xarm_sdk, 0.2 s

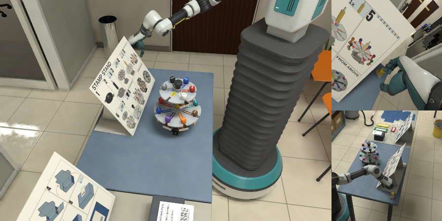R 401 -597 126, -1 1 -100, 71 -70 -1, 35, tips 15 22 124, 24 72 125, 6 72 125, -10 40 66, -21 39 59. Base. Camera 1106 388 888, -48 -52 -71, -72 69 -1
arm.set_servo_cartesian([401.2, -597.3, 126.4, -179.3, -0.1, 45.6])
arm.set_gripper_position(309)
arm.move_thumb(15.2, 21.9, 124.2)
arm.move_index(24.0, 71.8, 125.3)
arm.move_middle(6.2, 71.6, 124.8)
arm.move_ring(-9.7, 40.2, 66.1)
arm.move_little(-21.4, 38.8, 59.4)
base.move(0.0, 0.0, 0.0)

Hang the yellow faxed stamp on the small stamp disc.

arm.set_servo_cartesian([424.9, -630.3, 114.5, -180.0, 0.0, 58.6])
arm.set_gripper_position(310)
arm.move_thumb(15.0, 22.2, 124.0)
arm.move_ring(-9.8, 40.2, 65.6)
arm.move_little(-21.5, 38.9, 59.8)
base.move(0.2, -0.2, 0.0)
